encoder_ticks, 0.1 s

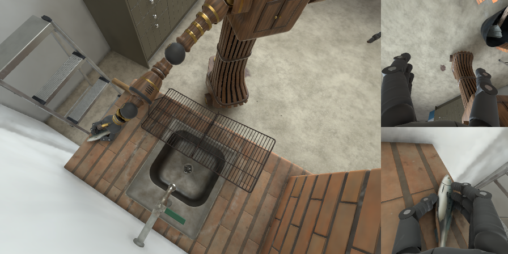R joints 40 56 26 -4 -41 122, 458 -995 24, 12 -83 -54, -87 -35 34, 27, tips 0 -24 145, 23 22 147, 0 21 147, -23 24 148. L joints -3 147 115 -37 67 -76, 434 372 290, 0 0 -100, 0 -100 0, 126, tips 0 76 145, 23 -74 147, 0 -74 147, -23 -74 147. Torso joints 724. Camera 813 -616 874, -31 9 -95, 25 97 0
2505,2689,2344,1999,1582,3433,27,0,-24,145,23,22,147,0,21,147,-23,24,148,2017,3716,3353,1632,2809,1188,126,0,76,145,23,-74,147,0,-74,147,-23,-74,147,724

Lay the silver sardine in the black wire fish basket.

2530,2684,2314,1986,1595,3393,24,0,-23,145,23,21,147,0,20,147,-23,21,147,2016,3721,3352,1636,2808,1186,126,0,76,145,23,-74,147,0,-74,147,-23,-74,147,724
